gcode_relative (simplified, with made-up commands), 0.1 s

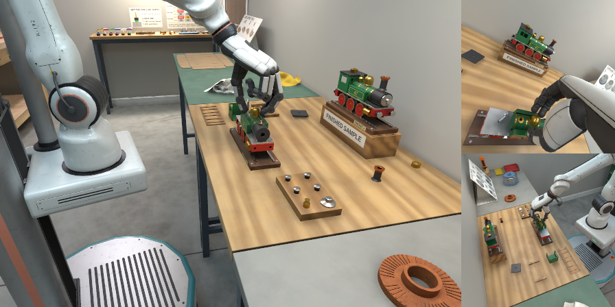R 487 -164 980, -1 0 -100, 81 -59 -1, 33, tips 21 39 177, 34 94 178, 9 94 178, -14 57 94, -30 56 85. Base. Camera 89 -829 1260, 39 79 -48, 90 -44 1

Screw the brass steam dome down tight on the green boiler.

G91 G1 X-0.6 Y0.4 Z-0.6 A0.1 B0.2 C3.8 S33.9
